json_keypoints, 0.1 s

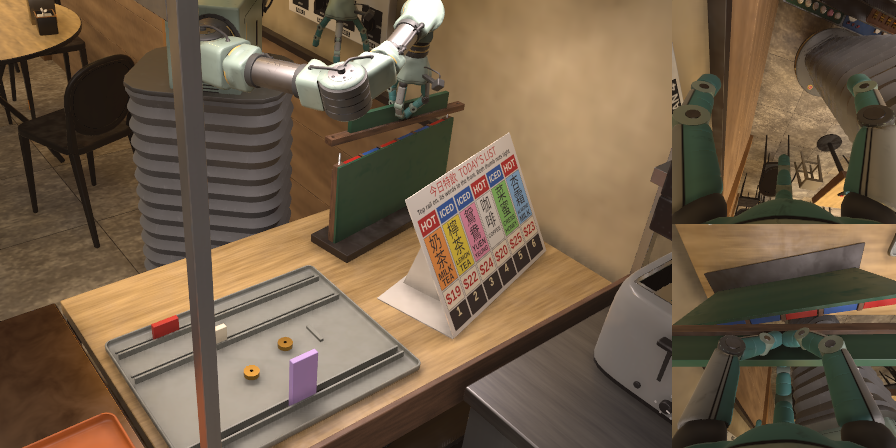R 483 -146 293, -9 8 -99, -97 -21 7, 7, tips 0 -10 144, 7 1 142, -16 8 147. L 299 262 288, 0 0 -100, 0 -100 0, 142, tips 0 82 147, 71 -41 147, -71 -41 147. Base. Camera 457 -1698 974, -6 84 -54, 99 10 5
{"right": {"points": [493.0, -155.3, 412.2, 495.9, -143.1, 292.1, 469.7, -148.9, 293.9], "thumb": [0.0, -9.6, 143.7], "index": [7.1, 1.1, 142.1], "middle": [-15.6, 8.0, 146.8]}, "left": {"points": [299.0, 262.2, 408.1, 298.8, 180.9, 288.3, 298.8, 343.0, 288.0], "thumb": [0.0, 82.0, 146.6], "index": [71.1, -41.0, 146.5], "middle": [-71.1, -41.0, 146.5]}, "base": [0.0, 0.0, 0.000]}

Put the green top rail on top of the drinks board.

{"right": {"points": [491.9, -157.4, 412.1, 491.9, -144.1, 292.4, 472.6, -149.3, 293.5], "thumb": [0.0, -2.9, 139.9], "index": [-2.9, 3.1, 139.1], "middle": [0.3, -3.7, 136.7]}, "left": {"points": [298.9, 262.1, 408.2, 298.6, 180.9, 288.3, 298.6, 343.0, 288.1]}}
